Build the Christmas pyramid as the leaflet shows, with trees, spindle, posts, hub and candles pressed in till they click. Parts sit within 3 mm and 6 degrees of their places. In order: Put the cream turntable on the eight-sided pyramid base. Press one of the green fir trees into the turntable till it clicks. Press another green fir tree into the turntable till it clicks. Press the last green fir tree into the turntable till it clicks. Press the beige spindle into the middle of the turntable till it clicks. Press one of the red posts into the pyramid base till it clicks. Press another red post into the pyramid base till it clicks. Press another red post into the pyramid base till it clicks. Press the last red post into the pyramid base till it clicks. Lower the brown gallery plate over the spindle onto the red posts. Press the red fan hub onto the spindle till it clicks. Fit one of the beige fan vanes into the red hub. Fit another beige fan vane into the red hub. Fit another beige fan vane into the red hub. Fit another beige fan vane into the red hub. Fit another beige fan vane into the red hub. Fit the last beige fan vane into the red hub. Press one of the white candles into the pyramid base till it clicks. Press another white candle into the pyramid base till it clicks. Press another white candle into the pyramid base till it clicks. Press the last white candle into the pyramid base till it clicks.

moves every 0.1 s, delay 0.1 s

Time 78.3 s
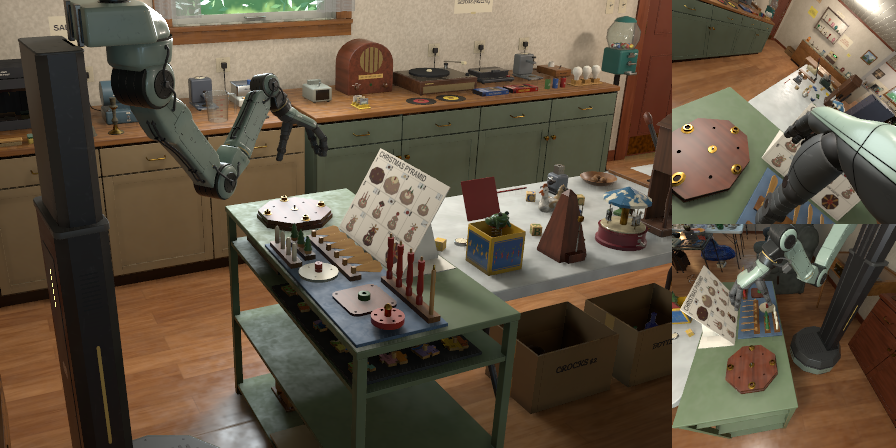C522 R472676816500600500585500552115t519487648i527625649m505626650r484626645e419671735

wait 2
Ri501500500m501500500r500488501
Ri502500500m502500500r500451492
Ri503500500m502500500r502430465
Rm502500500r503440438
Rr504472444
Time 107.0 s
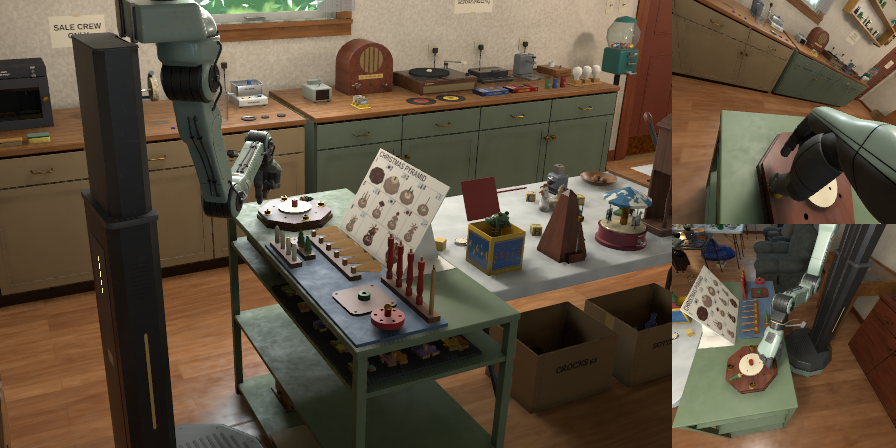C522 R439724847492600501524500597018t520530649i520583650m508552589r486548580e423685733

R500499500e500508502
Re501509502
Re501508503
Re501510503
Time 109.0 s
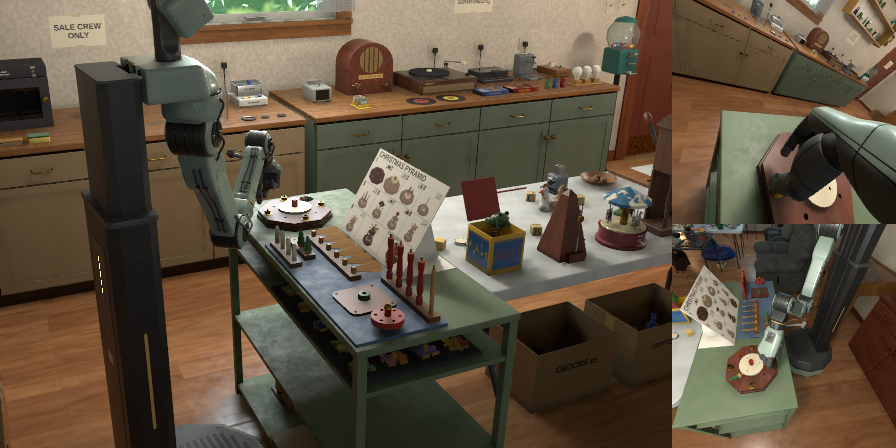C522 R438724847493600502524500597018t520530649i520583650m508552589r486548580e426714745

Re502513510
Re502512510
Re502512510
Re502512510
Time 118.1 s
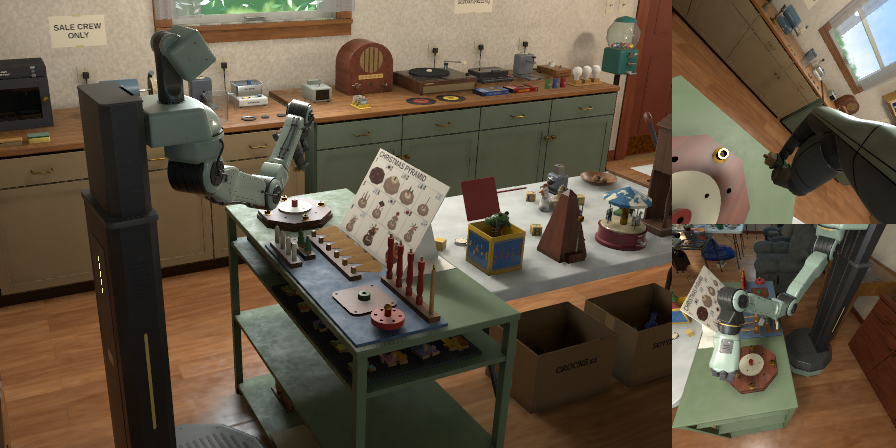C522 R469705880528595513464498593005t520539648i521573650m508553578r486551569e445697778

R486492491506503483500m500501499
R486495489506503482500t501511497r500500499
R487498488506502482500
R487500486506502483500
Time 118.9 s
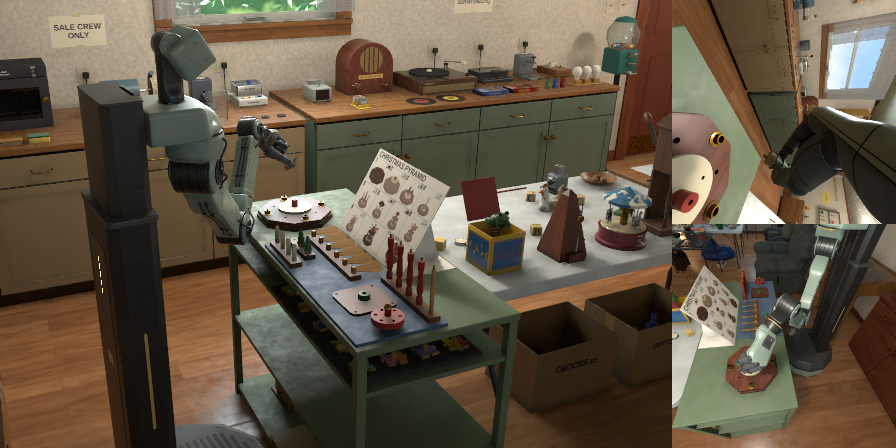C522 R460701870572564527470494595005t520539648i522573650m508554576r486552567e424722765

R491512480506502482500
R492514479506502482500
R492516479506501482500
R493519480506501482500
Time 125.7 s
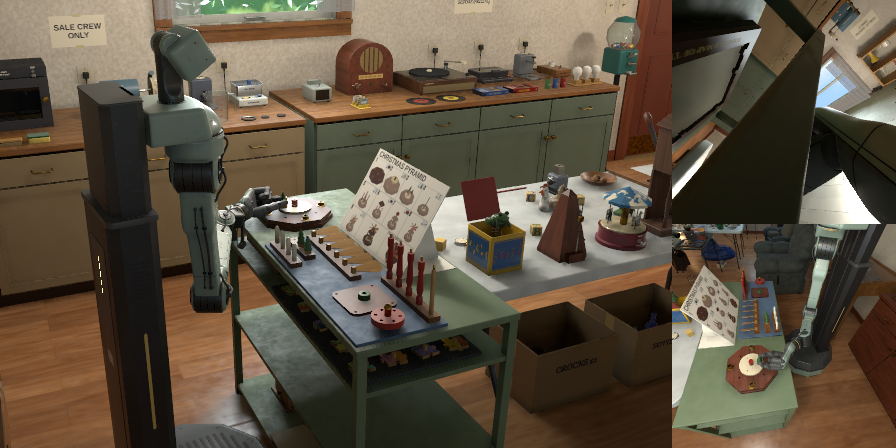C522 R454728847593491535464494593005t520539649i521574650m508554579r486550571e414750715

hold
Rt500502499i500497499
Rt499500500i500499500
Rt500499500i500501500
hold
Rt500499500i500501500
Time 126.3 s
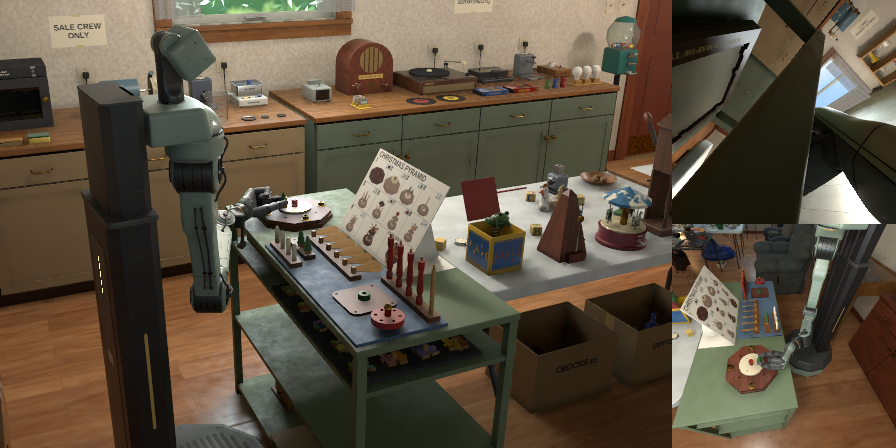C522 R454728847593492535464494593007t520537649i521575650m508554579r486550571e414750715

Rt500499500i500502500
Rt500495500i499505500
Rt500493500i499507500m500500502r500499504
Rm500501504r500499506
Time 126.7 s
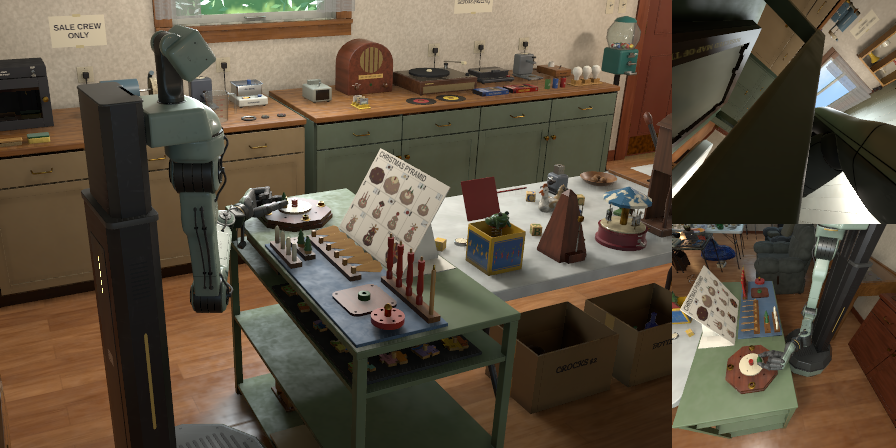C522 R454728847593492535464494593012t520534649i521578650m508554579r486550571e414750715

Rm500499508r500499506
Rr500499505
hold
R498500499m499500502
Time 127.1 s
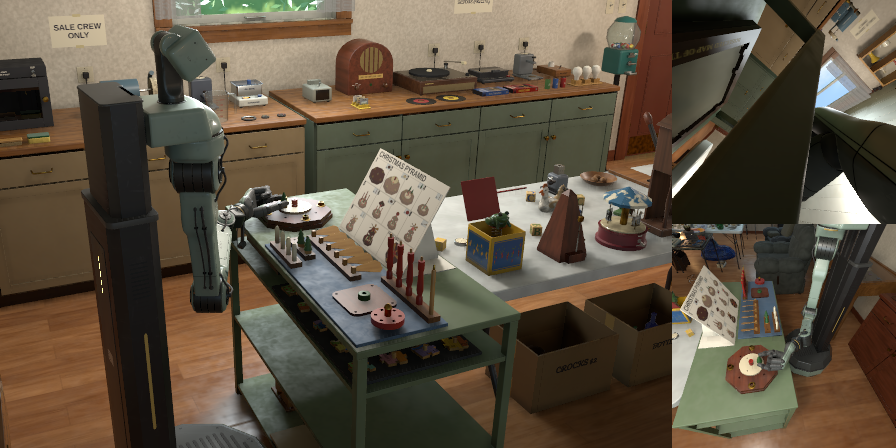C522 R454728847593492535464494593018t520530649i520582650m508553587r487549579e414750715

R494499497m499500502
R487497495
R480496493m500500501
R480496493
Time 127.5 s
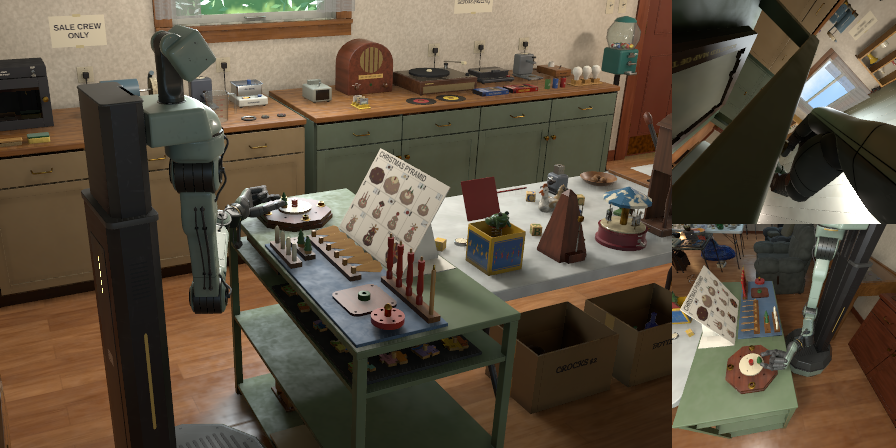C522 R450727846593492535464494593018t520530649i520583650m508552589r487548579e414750714

R485496495
R492497497
hold
hold
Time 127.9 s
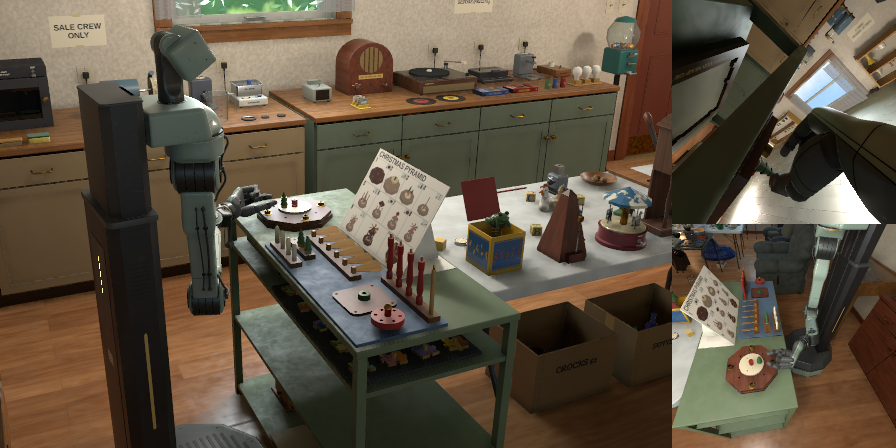C522 R445726843593492535464494593018t520530649i520583650m508552589r487548579e413750712

R500500500
hold
Rt500499500i500502500m500500501
Rt500490502i501513502m499501511
Rt499475502i501526502m498517541
Rt500467500i505534499m498543555
Rt500468497i506526497m499569545
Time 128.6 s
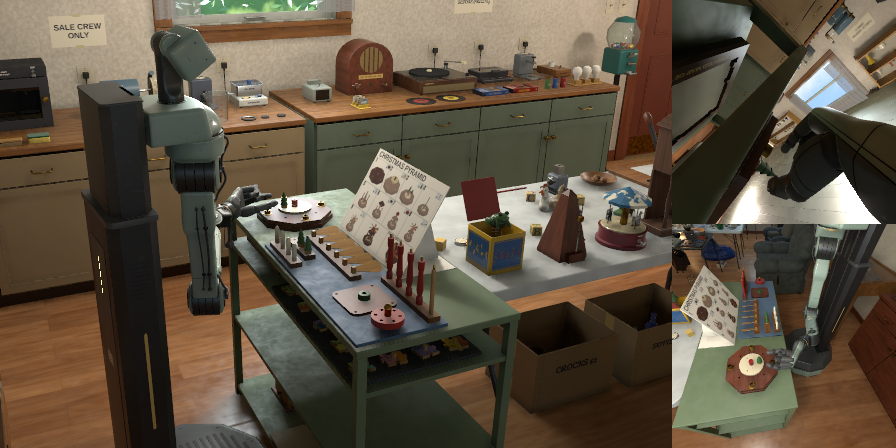C522 R445726843593492535464494593036t519520651i521596653m507553605r487548579e413750712

Rt501479497i508517497m502550520
Ri506508498m503530502
Rm502512499
hold
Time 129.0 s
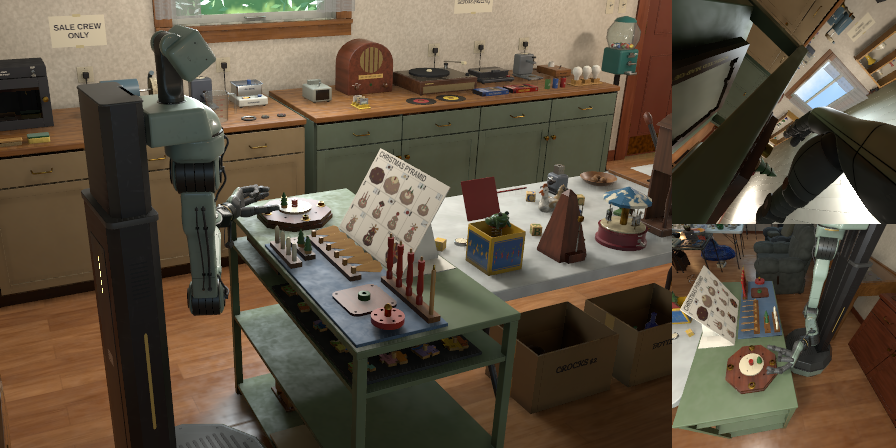C522 R445726843593492535464494593113t520488648i529624649m508618650r487548579e413750712

Rt500506501i500497501m500497501
R499495500500500501500t500509501i500493501m500490500
R499488501500501503500t500512501i500490501m500487500
R499479502499502507500t499511500i500489500m500489500
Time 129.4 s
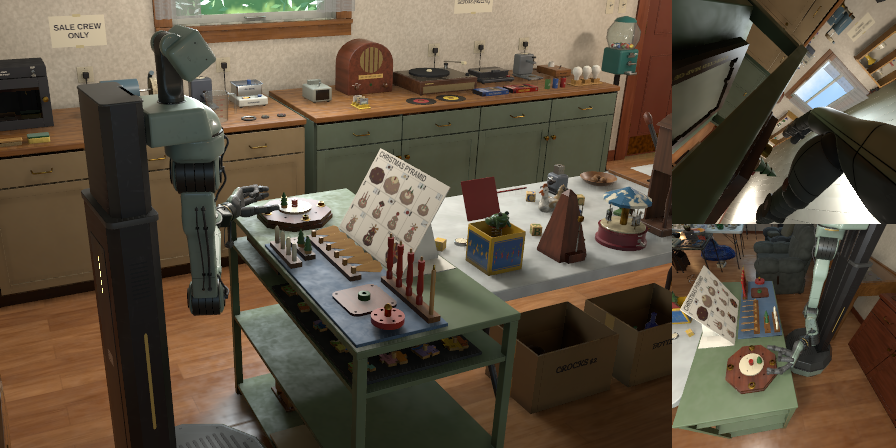C522 R445725843593492535464494593108t520493648i530622650m508619650r487548579e412750713

R498473502498502511500t499511500i500490500m500489500
R497470502497502515500t499511500i500490500m500489500
R498470503496501517500t500511500i500489500m500489500
R500472503496500518500t500511500i500489500m500489500
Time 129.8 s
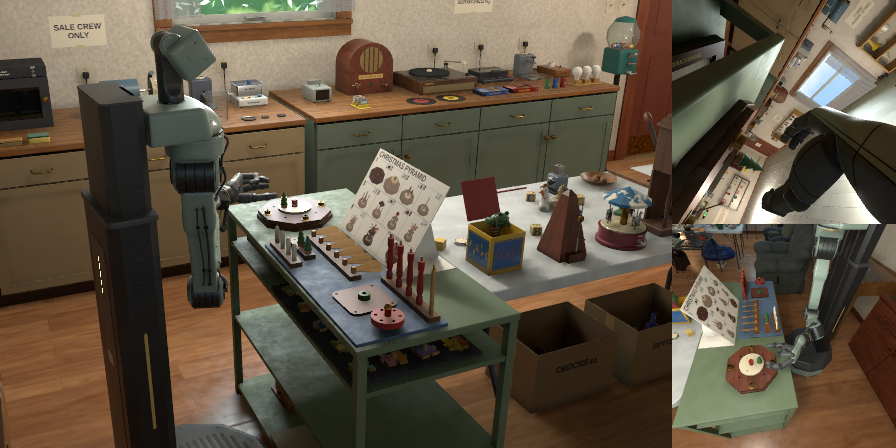C522 R444715844594508532468491594080t519506649i530608650m508605650r487548579e411748721

R501474503496500518500t500511500i500489500m500489500
R502476502496500518500t500510500i500490500m500489500
R503477502496499518500t500509500i500489500m500489500
R504480502496499518500t500509500i500489500m500490500
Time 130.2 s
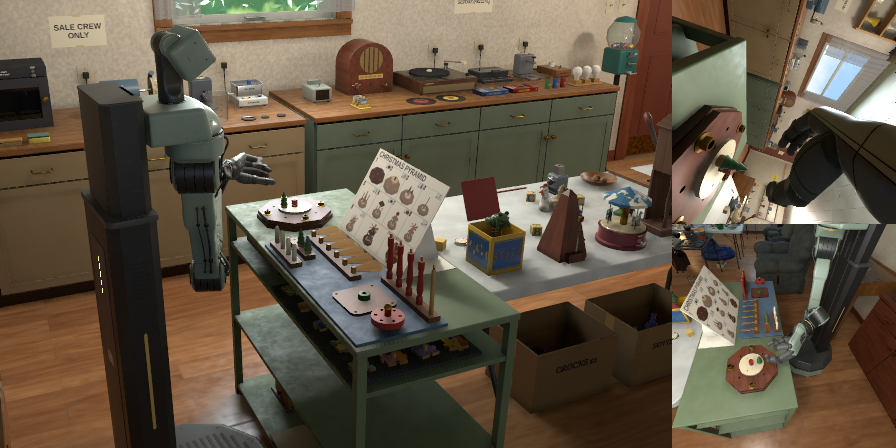C522 R444705845589534531471489595053t519520649i530594650m508591650r487548579e410742736

R505482502496499518500t500509500i500494500m500495500
R506484502496499518500t500503500i500495500m500497500
R506487502496498518500t500503500i500496500
R507490502495498518500t500501500i500498500
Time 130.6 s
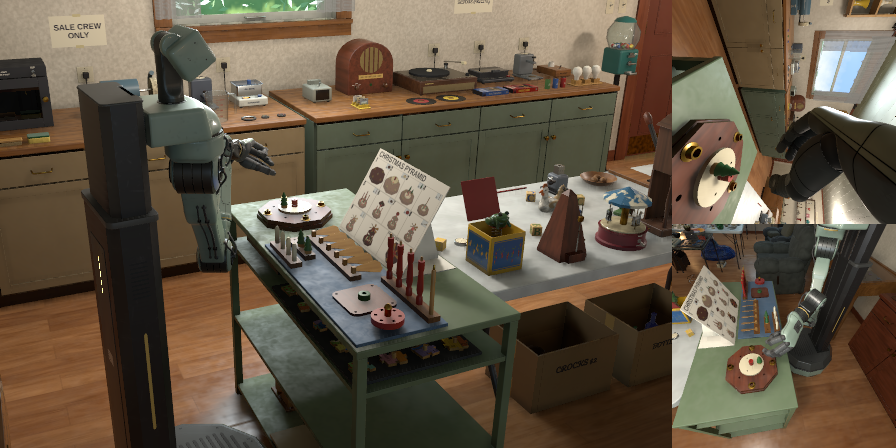C522 R445698846575558530471488595034t519529649i530584650m508582650r487548579e414734751

R508492502495498518500t501506499i500497499m500497499r500500498
R509495502496498518500t500502500i500499500m500499500r500500501
R510498501496498518500r500500501
R511501501495497518500
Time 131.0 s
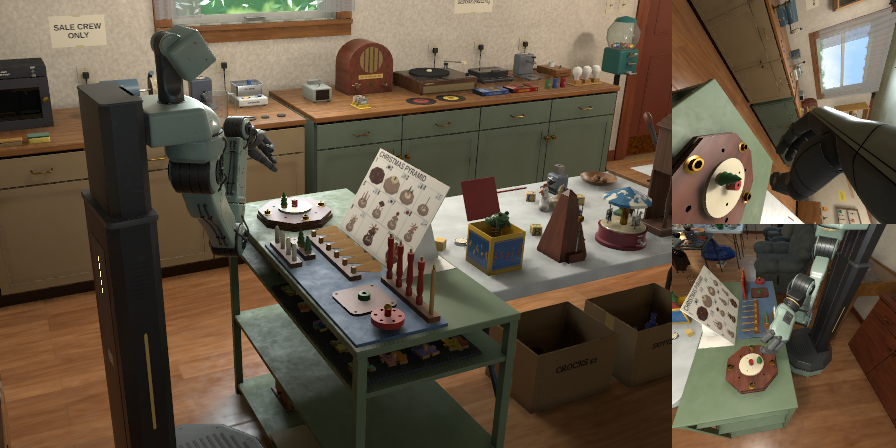C522 R447696847559576528471487595028t520532648i530580650m508580649r487548578e423726761

R511504502495497517500m500501500
R511508502495498517500
R511511502495498518500
R513515502495498518500
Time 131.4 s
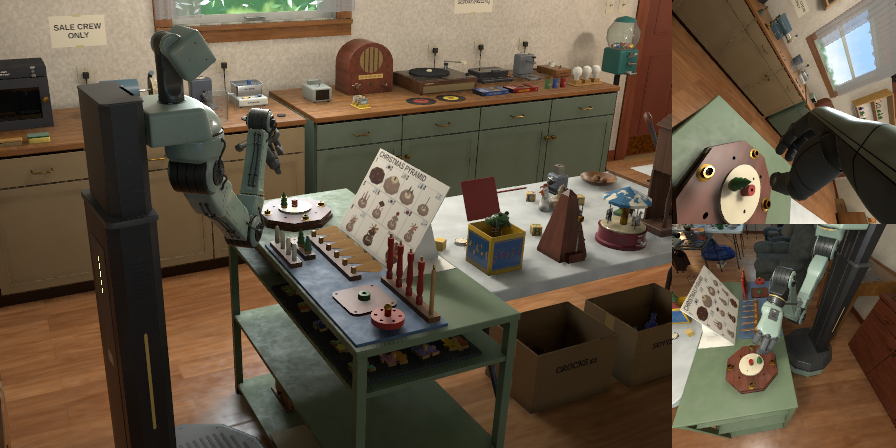C522 R451698848533592522471488595029t519532649i530580650m508581649r487548580e434721764

R514520501494498517500
R513524501495499516500
R511526501496499515500
R508523500497500511500
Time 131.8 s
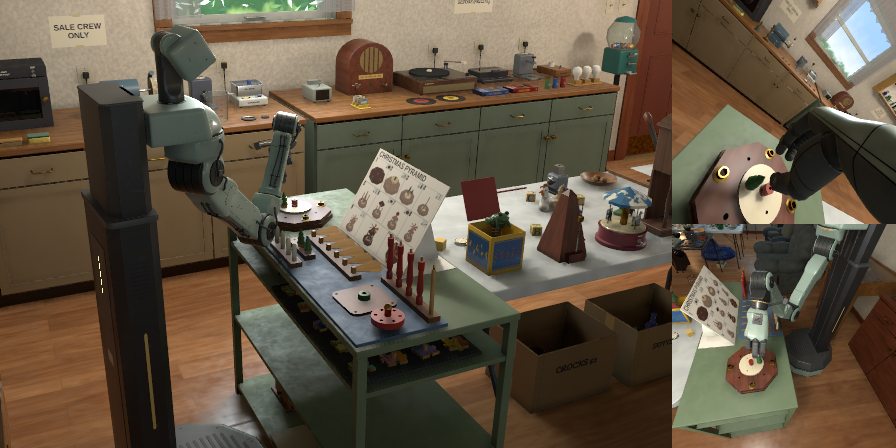C522 R455707848508599514472489595029t519532649i530580650m508581649r487548580e444719762

R505516500499500506500
R501509500500500502500
R500503500
hold
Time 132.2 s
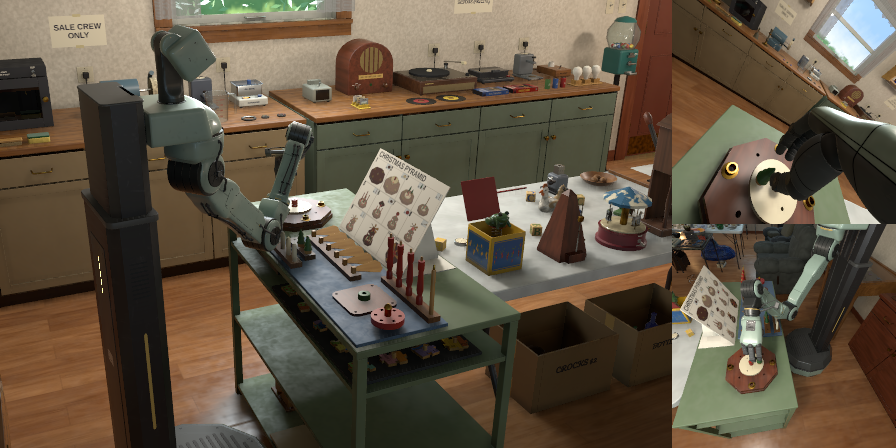C522 R457714848497599511472489595029t519532649i530580650m508581649r487548580e446721759

hold
R500500500
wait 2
R500504500
R500508500
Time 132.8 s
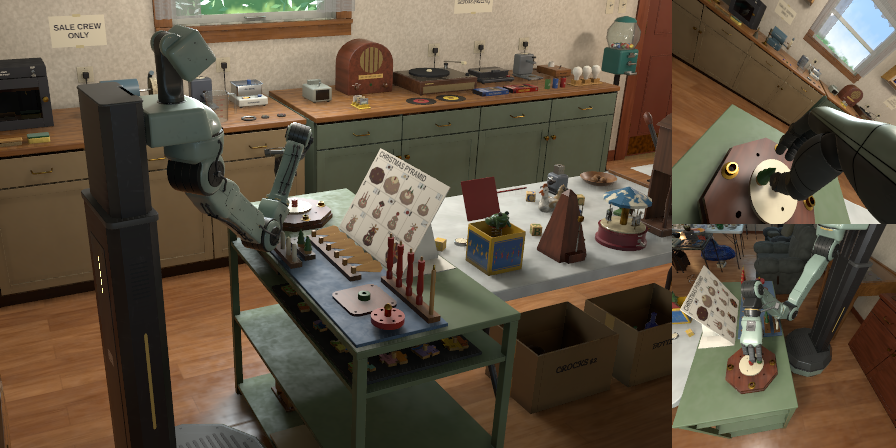C522 R457715848497599511473489595029t519532649i530580650m508581649r487548580e446721759

R500511500
R500513499
R500514499
R500513500
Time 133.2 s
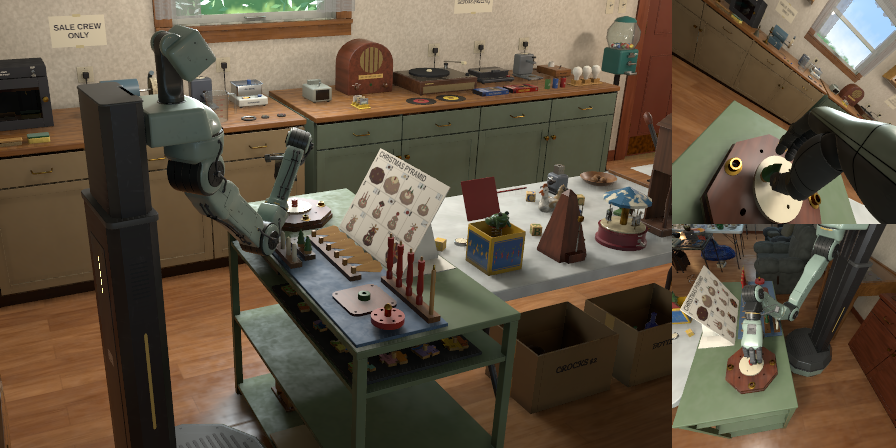C522 R457720848497599511472489596029t519532649i530580650m508581649r487548580e445723757

R500511500
R500509500
R500505500
hold
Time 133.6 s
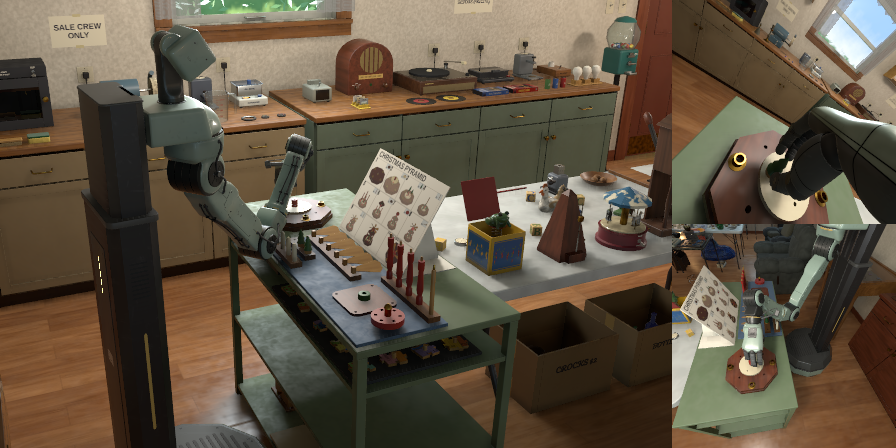C522 R457724848497599511472489595029t519532649i530580650m508581649r487548580e444726755

hold
Rt500504500i500496500m500497500
Rt500505500i500494500m500496500
Rt500505500i500494500m500496500
Rt500505500i500494500m500496500
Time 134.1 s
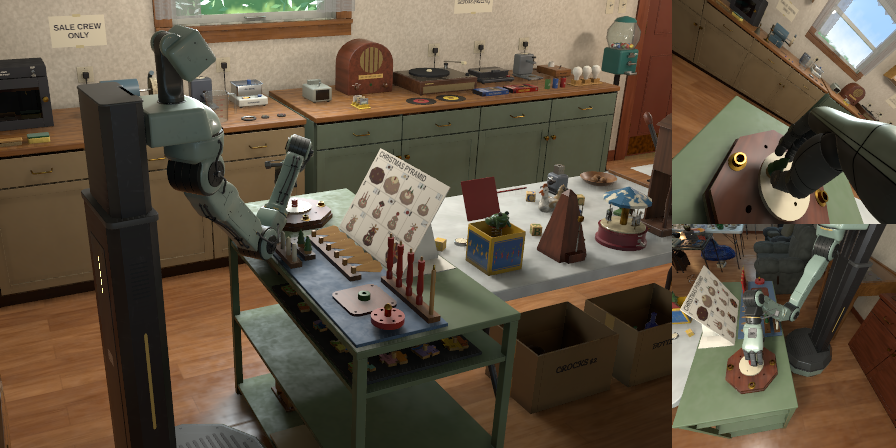C522 R457725848497599511472489595022t519535649i530576650m508578650r487548580e444726755

Rt500504500i500494500m500496501
Rt500504500i500494500m500496501
Rt500505500i500494500m500495500
Rt500500499i500498500m500494500
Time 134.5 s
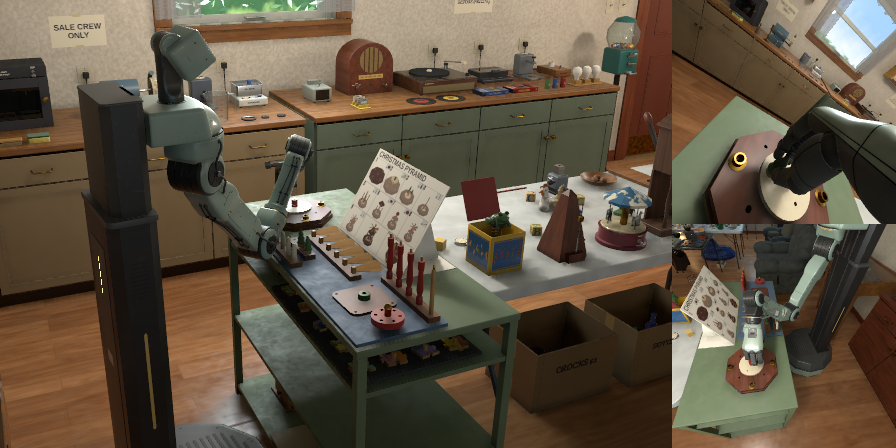C522 R457724848497599511473489595013t519539649i531570651m508574650r487548580e444726755

Rt500500499i500499499m500494499
Rm500494500
Rt501505499i500496499m500498499
Rt502515496i499492497m500496497r500500497
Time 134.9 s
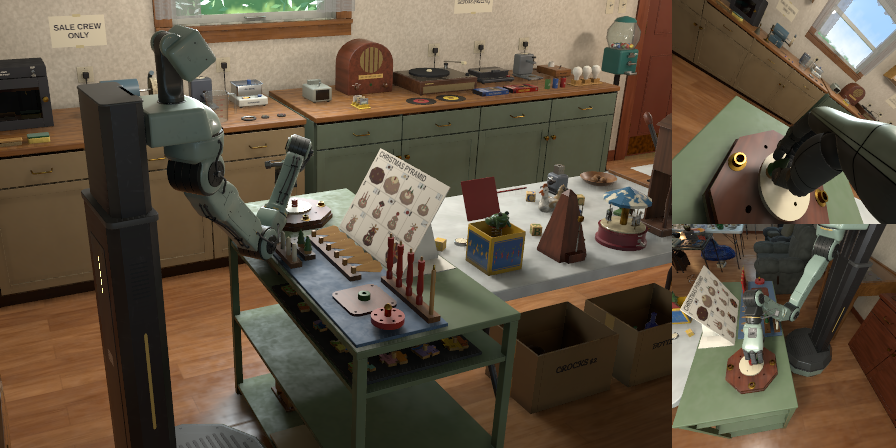C522 R457724848497599511472489595010t519538648i531568650m508567650r487548580e444726755

Rt502520494i498489497m499494496r500500496
hold
Rt502517495r500500496
Ri497489496m500494497
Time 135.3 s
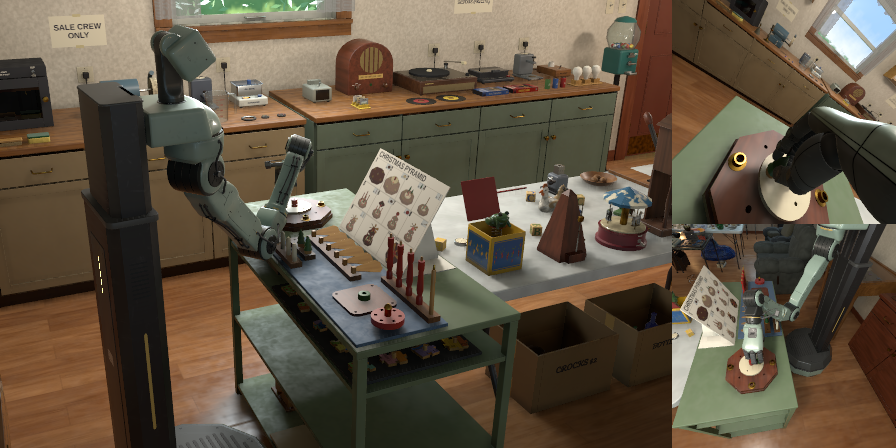C522 R457724848497599511472489595005t519542648i531567651m508566649r487548576e444726755

Ri497488495r500500497
Rt503517494m500493497r500501497
Rt503518494r500501497
Rr500501497
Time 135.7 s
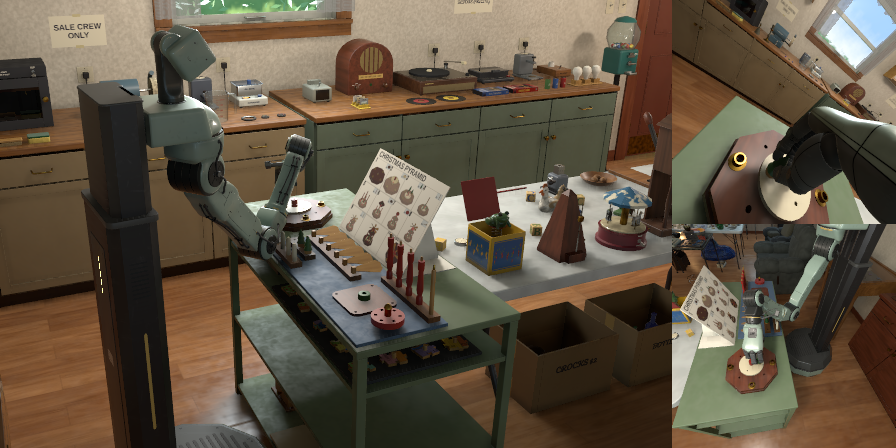C522 R457724848497599511473489595005t518542648i531567650m508566649r487549572e444726755

Rt503519493i497488495r500501497
R500501499i497487495
R499503498502500498500t504520493m500492496r500501498
R498504497504499497500r500502498
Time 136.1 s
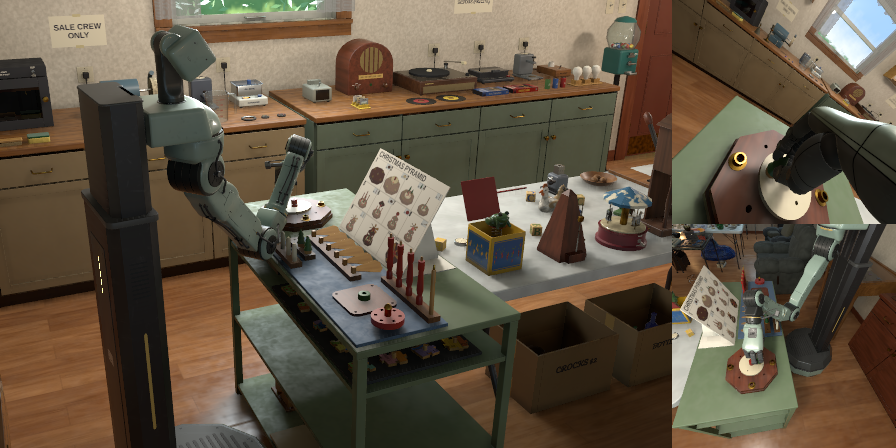C522 R457725848498599511472488595005t518542648i531567650m508566649r487550569e444726754

R498506496504499497500t504523492i496485494m499491496
R498507497503500497500
R499509498
R500512498500500499500
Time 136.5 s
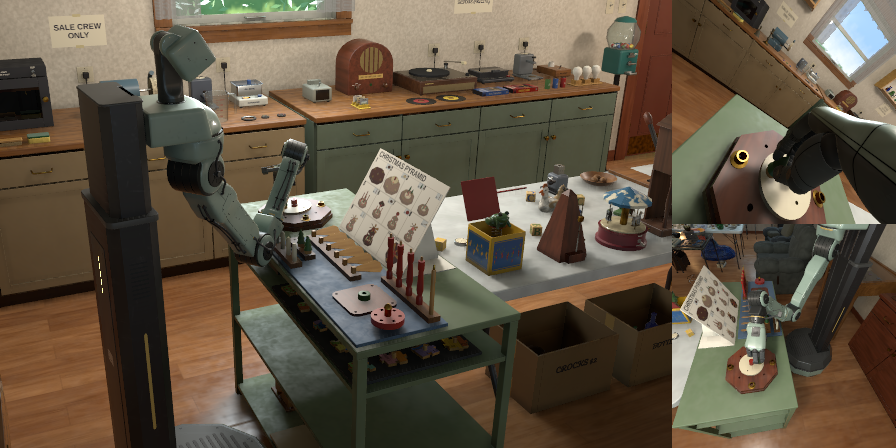C522 R456725847502598518471483594005t518543648i531567650m507566649r487552567e442729751

R501514498
R501515499i497486495m500490495
R500517498
R500518498
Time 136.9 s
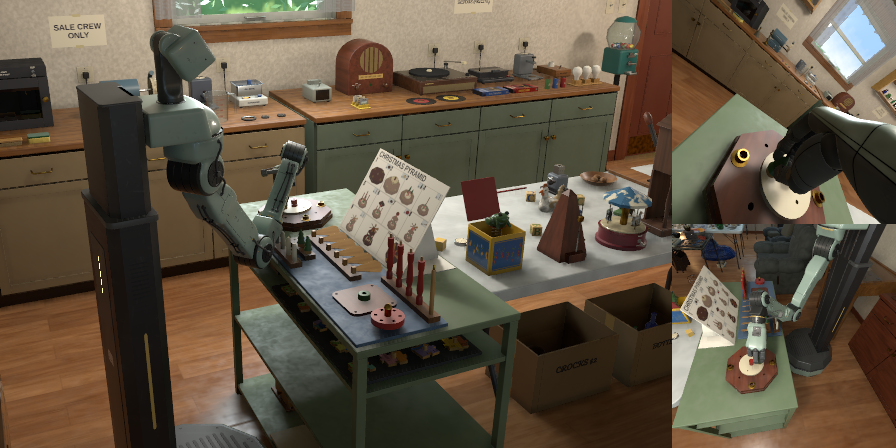C522 R457726847503598520471482594005t518543648i531568651m507567649r487552567e442731750

R501501502499500500500
R500501502498500501500
hold
hold
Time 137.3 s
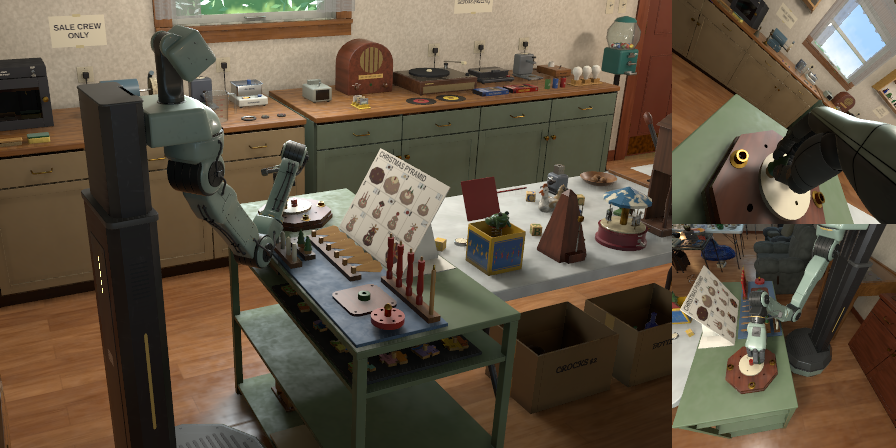C522 R457725847503598519471483594005t519544648i531569651m508567649r487552567e442730750

hold
hold
R500500500500500500500
hold
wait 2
